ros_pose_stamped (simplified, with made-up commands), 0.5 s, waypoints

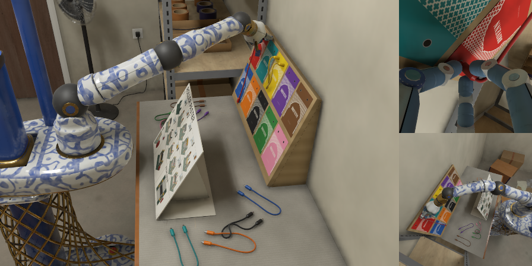R 782 401 336, 54 66 -52, -77 64 2, 11, tips 0 -13 146, 11 7 148, -11 7 147. Base. Camera 328 -1140 963, 10 81 -57, 99 -13 -1
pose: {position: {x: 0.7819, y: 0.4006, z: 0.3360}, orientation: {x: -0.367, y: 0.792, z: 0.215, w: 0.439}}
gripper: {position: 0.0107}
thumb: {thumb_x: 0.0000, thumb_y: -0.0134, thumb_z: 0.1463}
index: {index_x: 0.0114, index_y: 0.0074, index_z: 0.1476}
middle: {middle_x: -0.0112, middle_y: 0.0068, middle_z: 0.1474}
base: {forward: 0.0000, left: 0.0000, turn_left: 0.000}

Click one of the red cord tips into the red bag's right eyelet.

pose: {position: {x: 0.7841, y: 0.4001, z: 0.3335}, orientation: {x: -0.367, y: 0.791, z: 0.215, w: 0.439}}
gripper: {position: 0.0000}
index: {index_x: 0.0044, index_y: 0.0055, index_z: 0.1448}
middle: {middle_x: -0.0042, middle_y: 0.0052, middle_z: 0.1441}
base: {forward: 0.0000, left: -0.0001, turn_left: 0.000}
